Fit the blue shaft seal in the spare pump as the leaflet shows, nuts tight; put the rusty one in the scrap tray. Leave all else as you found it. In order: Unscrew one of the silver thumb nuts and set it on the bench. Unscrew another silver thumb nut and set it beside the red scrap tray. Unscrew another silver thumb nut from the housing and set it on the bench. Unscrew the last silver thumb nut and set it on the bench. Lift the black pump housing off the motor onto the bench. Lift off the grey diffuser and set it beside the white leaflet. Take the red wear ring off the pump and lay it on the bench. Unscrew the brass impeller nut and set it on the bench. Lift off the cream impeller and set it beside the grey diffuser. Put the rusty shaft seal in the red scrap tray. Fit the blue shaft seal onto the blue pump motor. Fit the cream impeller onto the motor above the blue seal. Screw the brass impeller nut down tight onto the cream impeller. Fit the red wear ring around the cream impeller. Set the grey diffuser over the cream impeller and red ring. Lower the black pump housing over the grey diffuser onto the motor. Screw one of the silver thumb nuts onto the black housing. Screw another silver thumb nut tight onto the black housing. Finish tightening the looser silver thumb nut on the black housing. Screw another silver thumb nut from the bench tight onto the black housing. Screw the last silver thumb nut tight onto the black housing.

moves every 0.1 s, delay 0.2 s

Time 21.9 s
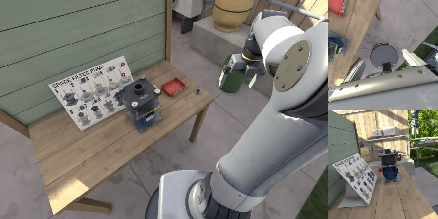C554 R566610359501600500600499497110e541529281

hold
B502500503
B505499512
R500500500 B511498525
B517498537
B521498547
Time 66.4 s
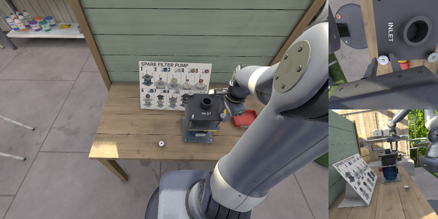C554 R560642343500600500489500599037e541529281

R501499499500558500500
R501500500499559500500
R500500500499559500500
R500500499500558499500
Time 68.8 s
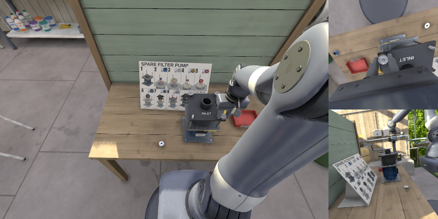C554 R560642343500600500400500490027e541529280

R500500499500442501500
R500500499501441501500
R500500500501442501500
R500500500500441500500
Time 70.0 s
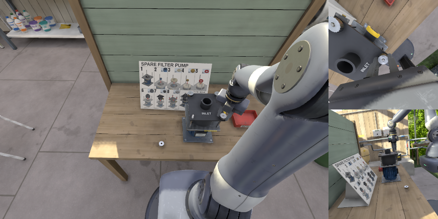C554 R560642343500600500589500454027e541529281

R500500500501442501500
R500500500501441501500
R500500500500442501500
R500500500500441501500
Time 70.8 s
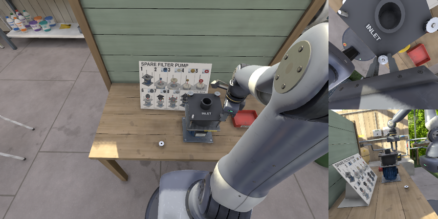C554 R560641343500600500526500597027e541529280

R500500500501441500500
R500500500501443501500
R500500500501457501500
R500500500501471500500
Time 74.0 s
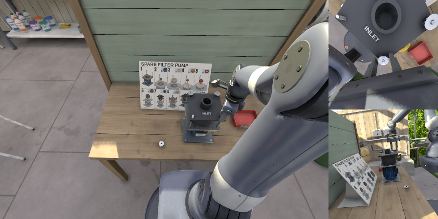C554 R560642343500600500552500585036e541529281

R500499499499559500500
R501500499499559500500
R500500500500558500500
R500500500500559500500
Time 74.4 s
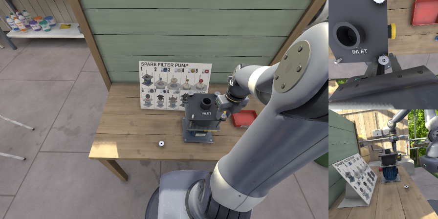C554 R559642343500600500599500512036e541529281

R500500500499558500500
R501500499499559500500
R500499499500558500500
R500499500500559500500
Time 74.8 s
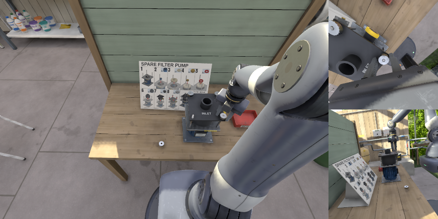C554 R559642343500600500572500430036e541529281

R500500500499559500500
R500500500499559500500
R500500500500559499500
R501500499500558499500
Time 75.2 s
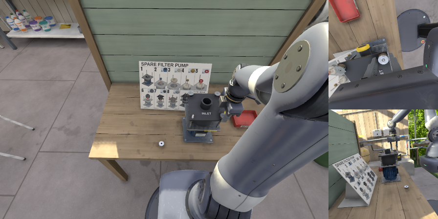C554 R559642343500600500490500400036e541529281

R500500499500559500500
R500499500500558500500
R500499500500556500500
R500500500500544500500
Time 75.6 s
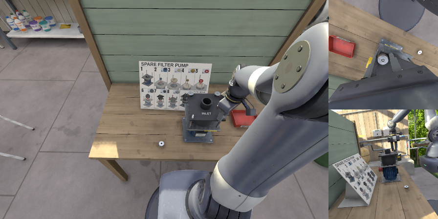C554 R559642343500600500417500445036e541529281

R500500499500527500464
R501500499500505500500
R501500500500483500500
R499500500500462500500
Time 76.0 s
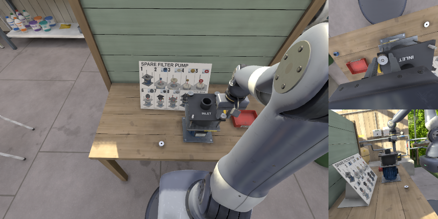C554 R559642343500600501400500497030e541529280

R499500500500448500500
R499500500500442500500
R499500500500440501500
R500500500500441501500
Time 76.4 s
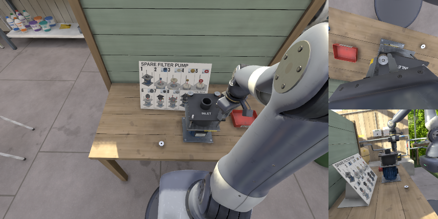C554 R560642343500600500420500440027e541529281

R500500500501441501500
R499500500501440501500
R499500500500442500500
R499500500501441500500
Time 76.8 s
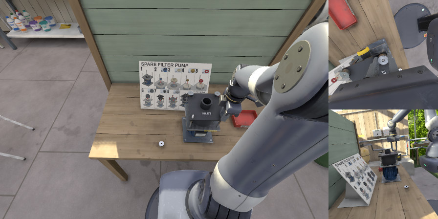C554 R560642343500600500497500400027e541529281

R499500500501441501500
R499500500500442501500
R499500500500442501500
R499500500501441501500
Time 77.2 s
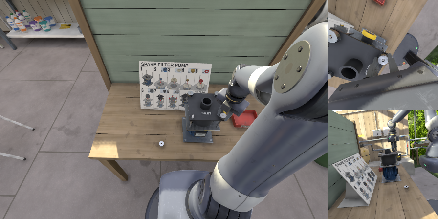C554 R560642343500600500576500435027e541529280

R499500500501442501500
R499500500500442501500
R499500500500441501500
R499500500500441501500
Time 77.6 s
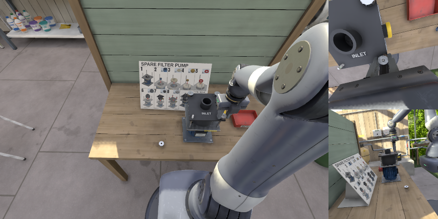C554 R560642343501600500598499519027e541529280

R499500500500442501500
R499500500500442501500
R499500500500442501500
R499500500500441501500
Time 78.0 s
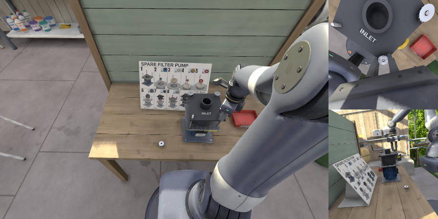C554 R560641343501600500547499588027e541529280

R499500500500441501500
R499500500500441501500
R499500500500444501500
R499500500500456501500
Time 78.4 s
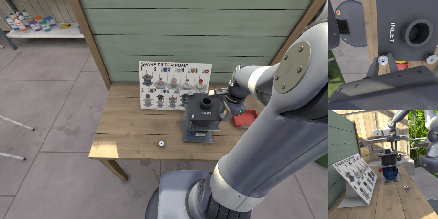C554 R560641343501600500461500592027e541529280

R499500500500471501500
R499500500500485501500
hold
hold
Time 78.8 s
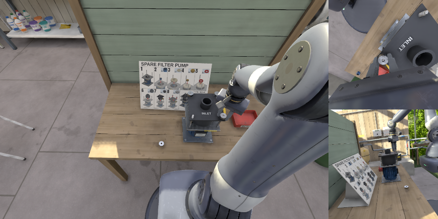C554 R560641343500600500417500555027e541529280

R499500500500510500510
R499500500500523500509
R500500500500539501500
R500499500500552501500
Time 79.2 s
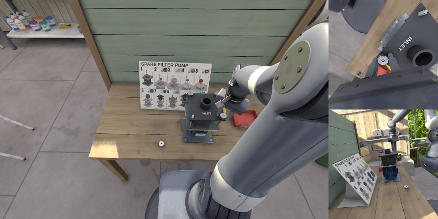C554 R559641343501600500422500562035e541529280

R500499499499557500500
R500500499499559500500
R501500500500558500500
R501500500500558500500
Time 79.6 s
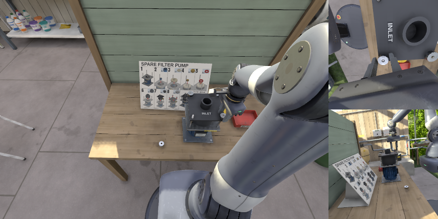C554 R559641343500600500489500599036e541529280

R500500499499559500500
R500500499499558500500
R500499500500558500500
R500499500500558500500
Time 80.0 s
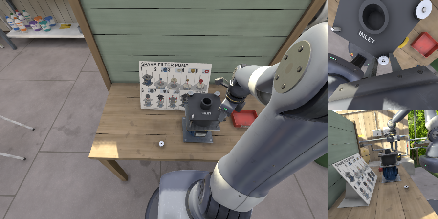C554 R559641343500600500570500571036e541529280

R500500500499559500500
R501500500499558500500
R501500500500559500500
R500500499500558500500
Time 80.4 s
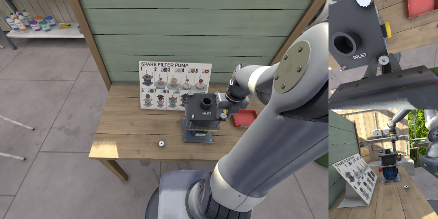C554 R559641343500600500599500490036e541529280

R500500499499559500500
R500499500499558500500
R500499500500559500500
R500500499500558500500
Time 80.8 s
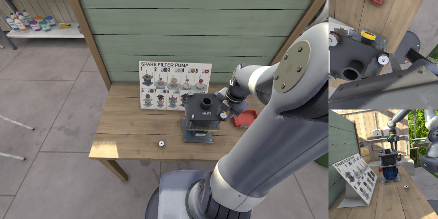C554 R560641343500600500554500416036e541529280

R500500499499559500500
R500500500499559500500
R501500500500559499500
R501500500500558499500
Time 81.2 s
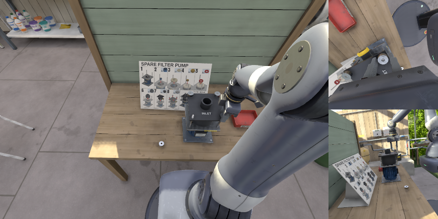C554 R559641343499600500469500405036e541529280

R500499500500558500500
R500499500500556500500
R500500499500545500500
R500500499500528500464
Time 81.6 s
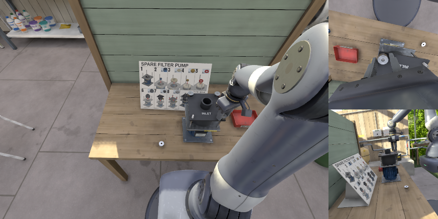C554 R559641343500600500407500463036e541529280

R500500500500505500500
R500500500500483500500
R499500500500462500500
R499500500500448500500
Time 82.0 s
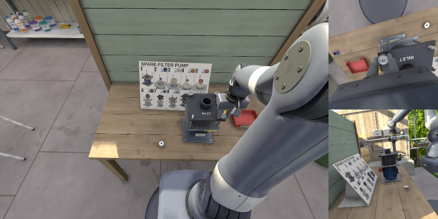C554 R560641343500600500400500491026e541529280

R500500500500442501500
R500500500500439501500
R500500500501441500500
R500500500501441500500
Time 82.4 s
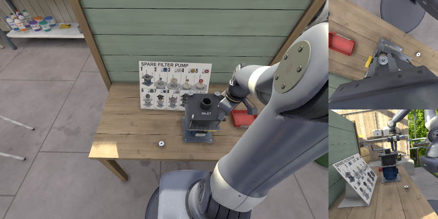C554 R560641343500600500435500424026e541529280

R500500500500441500500
R500500500500442500500
R500500500500440501500
R500500500500441501500
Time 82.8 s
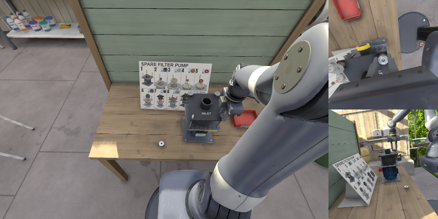C554 R560641343500600500519500402026e541529280

R500500500501441501500
R500500501501442500500
R500500500501442500500
R499500500501441501500
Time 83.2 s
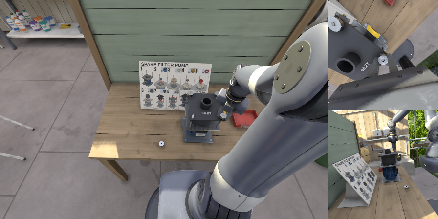C554 R560641343500600500588500453026e541529280

R499500500501441500500
R499500500501442500500
R499500500500442501500
R499500500500441501500
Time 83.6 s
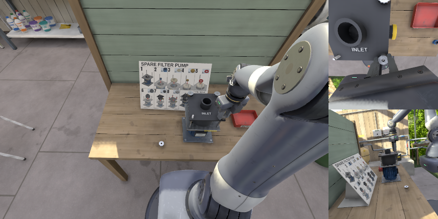C554 R560641343500600500592500540025e541529280

R499500500501441501500
R499500500501441501500
R499500500500441501500
R499500500500441501500
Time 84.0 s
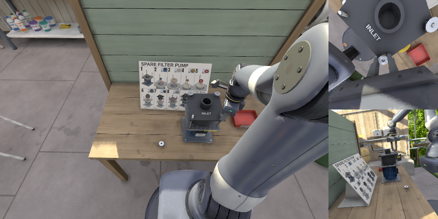C554 R560641343500600500527500596025e541529280

R499500500501441501500
R499500500501444501500
R499500500500457501500
R499500500500471501500
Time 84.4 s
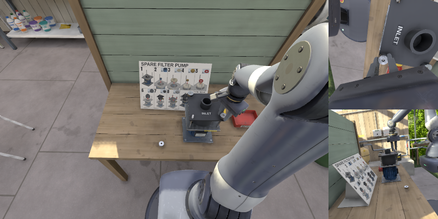C554 R560641343501600500442500581025e541529280

R499500500500485501500
hold
hold
R499500500500506501511
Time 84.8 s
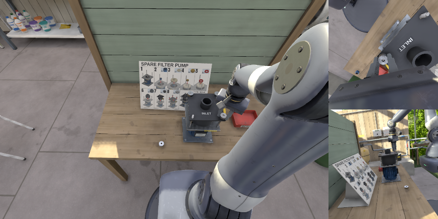C554 R560641343501600500416501554025e541529280

R499500500500515501500
R500500500500532501500
R500499499500547500500
R500499499500554500500
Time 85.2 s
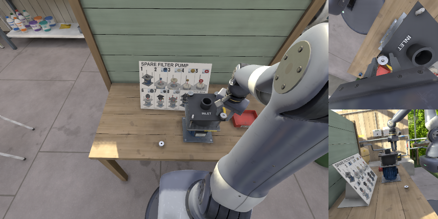C554 R559641343500600500426500567036e541529280

R500500500500555500500
R501500500499555500500
R501500500499556500500
R500500499500556500500
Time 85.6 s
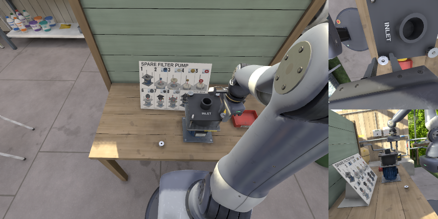C554 R559641343500600500497500600036e541529280

R500500499500555500500
R500499500500555500500
R501500500499556500500
R500500500499556500500
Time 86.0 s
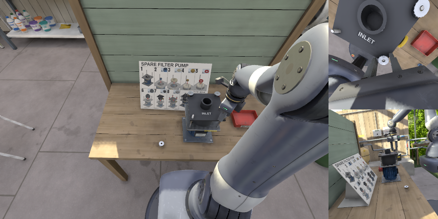C554 R559641343500600500573500569036e541529280

R500500500500555500500
R500499499500554500500
R501499499499555500500
R501500500499555500500
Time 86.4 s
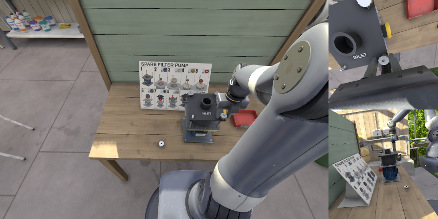C554 R559641343500600500600500491036e541529280

R500500500500555500500
R500500499500555500500
R500500499500556500500
R500500500499555500500
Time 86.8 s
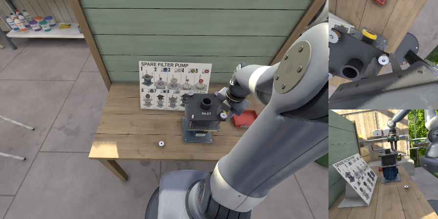C554 R560641343500600500560500420036e541529280

R500499500499555500500
R501500500500555500500
R501500499500552499500
R500500499500538500500
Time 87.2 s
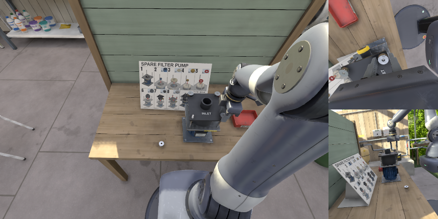C554 R560641343500600500480500402036e541529280

R500499500500520500464
R500499500500499500500
R500500500500480500500
R500500500500462500500
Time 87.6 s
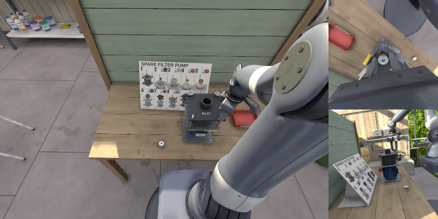C554 R560641343500600500439500421030e541529280

R500500500500448500500
R500499500501442500500
R501499500501442500500
R501499500501441501500
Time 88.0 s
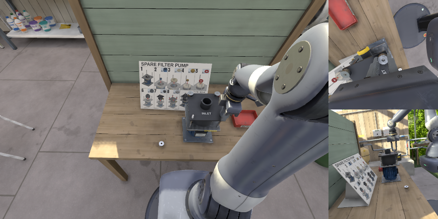C554 R560641343500600500497500400025e541529280

R500499500501441501500
R500499500501442500500
R500499501501442500500
R500499501501441501500
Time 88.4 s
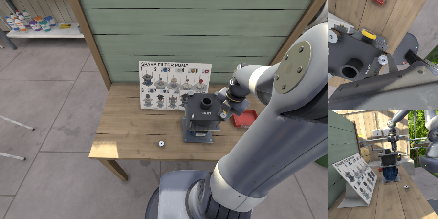C554 R560641343500600500576500435025e541529280

R500498501501440501500
R500498501501441501500
R500498501501441501500
R500498501501441502500
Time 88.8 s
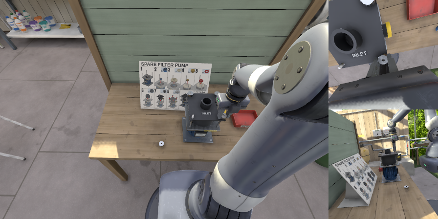C554 R560641343501600500598499518025e541529280

R499498501501442502500
R499498501501441501500
R499498500501441501500
R499497500500442501500
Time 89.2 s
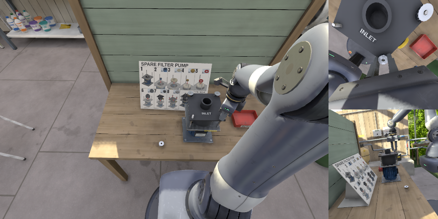C554 R560641343501600500547500588025e541529280

R499498500500442501500
R500499500501441501500
R500500500501444501500
R500500499501457500500
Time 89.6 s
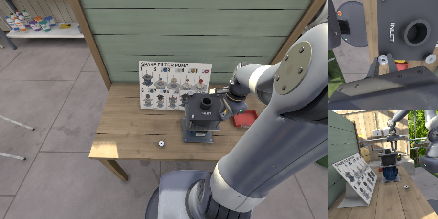C554 R560640343500600500460500592025e541529280

R500499500500472500500
R500499500500485500500
hold
R500500499
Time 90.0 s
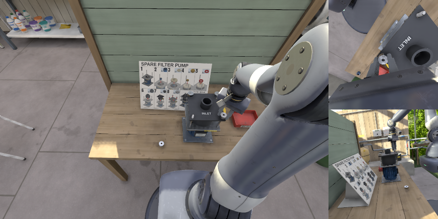C554 R560640343500600500417500556025e541529280

hold
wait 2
R500493500
R500485500
R500476499500501500500
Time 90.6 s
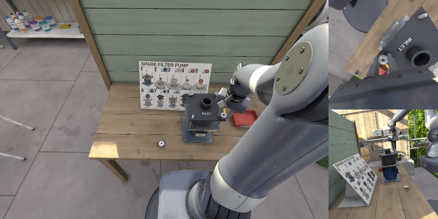C554 R560640343500600500416500554025e541529280

R502470500500503500500
R513474502500509500500
R525487504500516500500
R536506506500526500500
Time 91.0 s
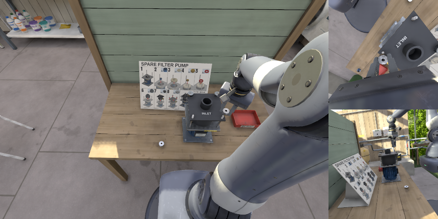C554 R560630343500600500417500556025e539528274

R543523507499535500500
R541534507499540500500
R533539505500541499500
R527542504500542499500
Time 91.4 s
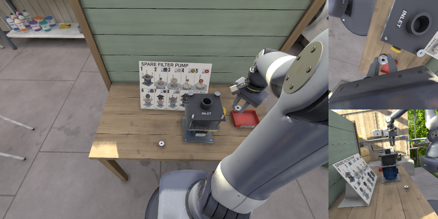C554 R575632346499600500444500583025e544529280

R522543503500542499500
R518543503500542499500
R515545502500542499500
R513546501500541500500
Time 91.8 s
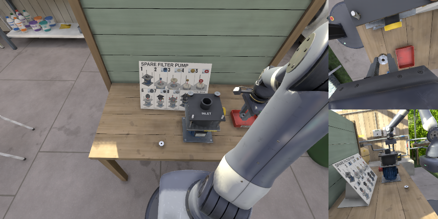C554 R587650348499600500504500600025e555535294

R510548501500542500500
R508551501500542499500
R506554501499541499500
R504551501500535500500
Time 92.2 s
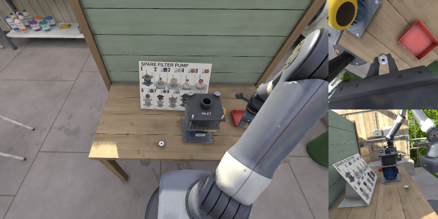C554 R593671349499600500563500578025e565545306

R502548500500529500500
R501536499500518500500
R500522500
R500512499
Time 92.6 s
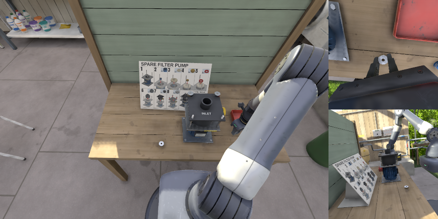C554 R595695350500600500594500534025e575559319

R500506499
hold
hold
hold
